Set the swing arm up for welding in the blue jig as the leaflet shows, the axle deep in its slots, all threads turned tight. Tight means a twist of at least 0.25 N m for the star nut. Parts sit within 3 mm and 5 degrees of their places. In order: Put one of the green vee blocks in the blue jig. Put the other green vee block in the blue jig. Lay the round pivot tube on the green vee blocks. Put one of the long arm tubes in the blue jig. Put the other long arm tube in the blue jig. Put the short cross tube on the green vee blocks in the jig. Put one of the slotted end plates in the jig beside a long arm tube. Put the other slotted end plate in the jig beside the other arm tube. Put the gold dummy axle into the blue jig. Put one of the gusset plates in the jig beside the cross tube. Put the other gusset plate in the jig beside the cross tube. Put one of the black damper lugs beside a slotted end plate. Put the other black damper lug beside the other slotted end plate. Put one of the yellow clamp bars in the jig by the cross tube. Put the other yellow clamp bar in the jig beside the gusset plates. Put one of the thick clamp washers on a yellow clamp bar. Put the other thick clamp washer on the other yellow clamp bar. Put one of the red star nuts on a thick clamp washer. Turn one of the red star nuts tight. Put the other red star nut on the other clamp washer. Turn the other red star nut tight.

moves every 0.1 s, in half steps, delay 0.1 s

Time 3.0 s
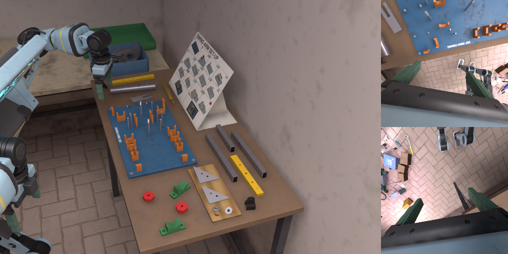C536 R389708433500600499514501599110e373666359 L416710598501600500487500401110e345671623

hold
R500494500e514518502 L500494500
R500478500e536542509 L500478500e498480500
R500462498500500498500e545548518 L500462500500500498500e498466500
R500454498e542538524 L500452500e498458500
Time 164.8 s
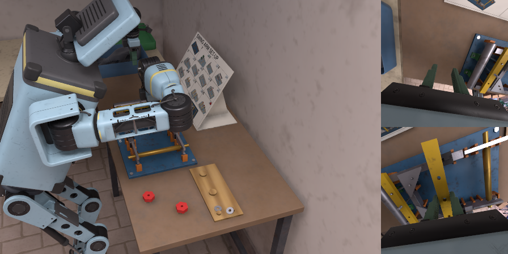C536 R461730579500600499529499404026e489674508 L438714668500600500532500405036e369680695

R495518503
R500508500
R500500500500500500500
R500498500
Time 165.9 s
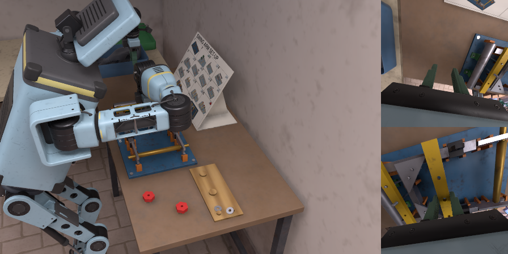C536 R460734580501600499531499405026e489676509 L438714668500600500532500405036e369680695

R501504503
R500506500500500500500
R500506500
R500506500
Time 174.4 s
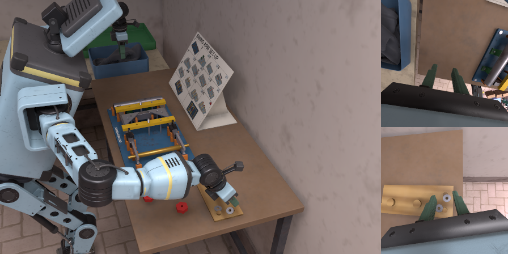C536 R534742476543587526553499415040e438682437 L423714684500600500532500405036e353680711

R501524503492484512500
R504544501489480515500
R503558499489480515500
R500554500493486510500
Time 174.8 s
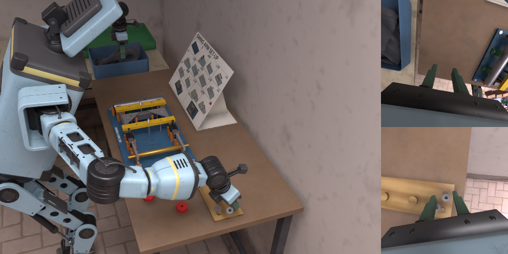C536 R534751477531592524563499422040e445684442 L423714684500600500532500405036e353680711

R500538500
R501518498
hold
hold
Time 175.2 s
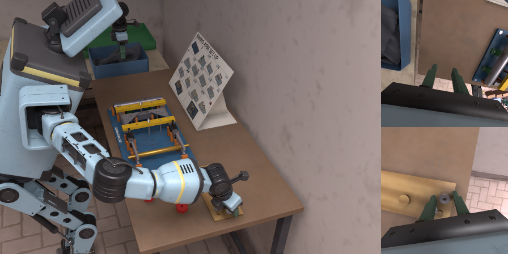C536 R534756476529593524565500424040e446686444 L423714684500600500532500405036e353680711

R499500502500500500460
hold
R500500500
hold
hold
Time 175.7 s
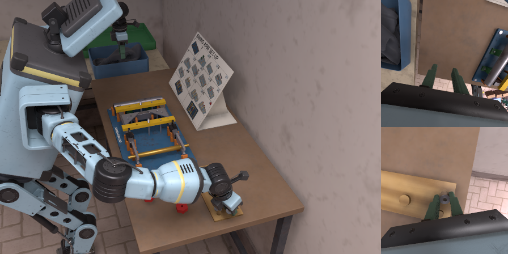C536 R534756477529593524565500424023e446686444 L423714684500600500532500405036e353680711

hold
R500484500
R499464502
R497434503500498500500
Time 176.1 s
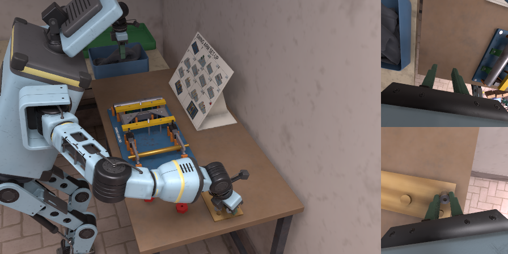C536 R534751477529593524565500424023e446685443 L423714684500600500532500405036e353680711

R493408510498494499500
R479396531492484498500
R465402556487472496500
R449426580483458494500
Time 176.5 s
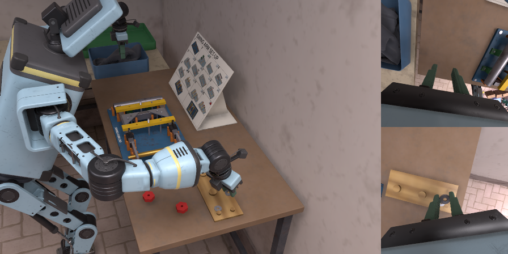C536 R530732483528593523573494432023e444680441 L423714684500600500532500405036e353680711

R437454597480446496500e505480504
R432478606478440495500e515484513
R429494610479440493500e520488517
R427504611480438496500
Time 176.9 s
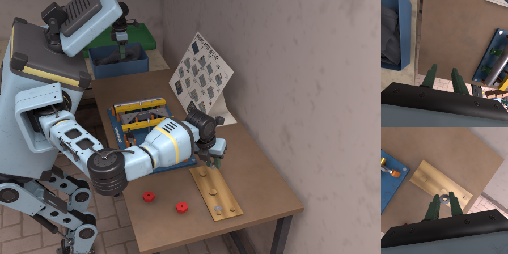C536 R516725505524595519594483469023e446677443 L423714684500600500532500405036e353679711

R427504611480438496500
R428502611480438496500
R428502611482438496500e551488556
R429502610484438499500e553482565
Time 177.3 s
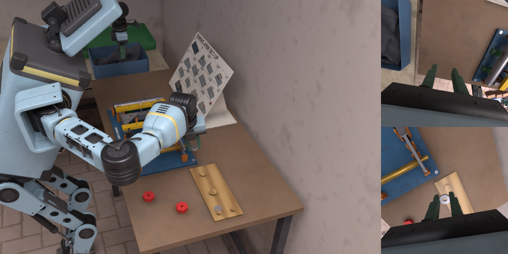C536 R501726529519597515596479517023e455675453 L423714684500600500532500405036e353680711

R427502609484436499500e555480578
R429500610484436499500
R427504609485438500500
R427502609487438500500
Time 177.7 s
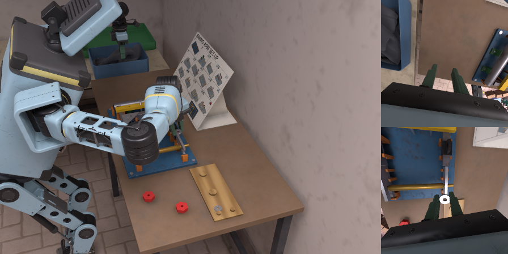C536 R484726556513599510573484566023e467671471 L423714684500600500532500405036e353679711

R429500610487438500500e540484616
R429500610489436503500e532486622
R427500609489436503500e523490625
R429500610491438503500e513496630
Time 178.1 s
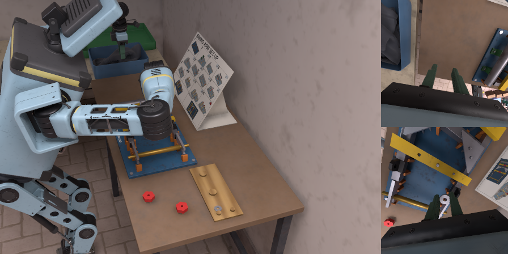C536 R470726577508599506540492591023e474669497 L423714684500600500532500405036e353680711

R429502610491438503500e503498629
R427502609492436504500e492502630
R430506608492436506500e482508627
R435514599494442506500e475514616
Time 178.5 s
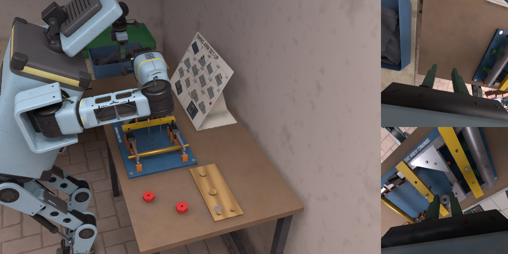C536 R455727600503600501493499600023e473669525 L423715684500600500532500405036e354680711

R444522583496452505500e474518595
R466528552499470502500e482520557
R486534523500486500500e492520525
R498524506502496501500e499510504
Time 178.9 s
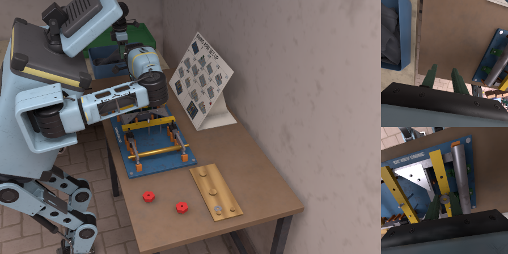C536 R447734613501600499469501595023e469673539 L423714684500600500532500405036e354680711

R500514500
R501504498
hold
R500500500
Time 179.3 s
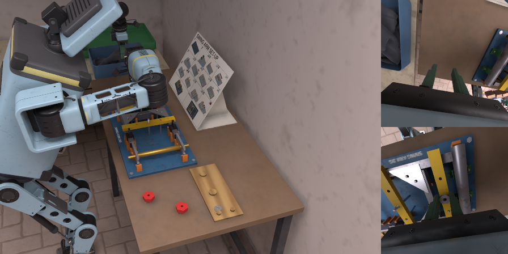C536 R447735613501600499469501595023e469674539 L423714684500600500532500405036e353680711

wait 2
R502500501498500499500
R506500502496500499500
R508504501
R504506499
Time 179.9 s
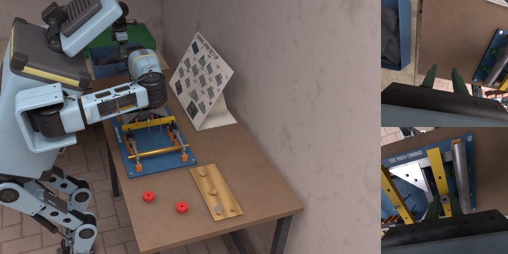C536 R448735613501600498469503595023e469674540 L423714684500600500532500405036e353680711

R502508501
R500510500
R500510500
R500508500
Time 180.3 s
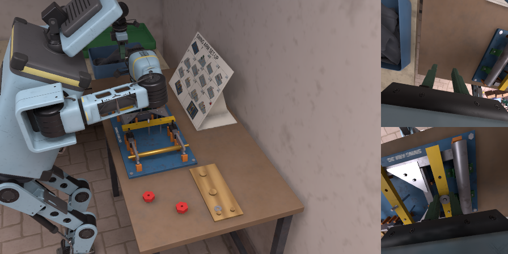C536 R448737613501600498469503595023e469675540 L423714684500600500532500405036e353680711

R500508500
R500510500
R500508500
hold
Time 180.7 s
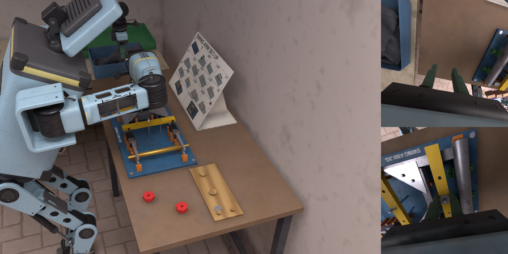C536 R449739613501600498469503595023e469676540 L423714684500600500532500405036e353680711

hold
R500500500500500500513
hold
hold
hold
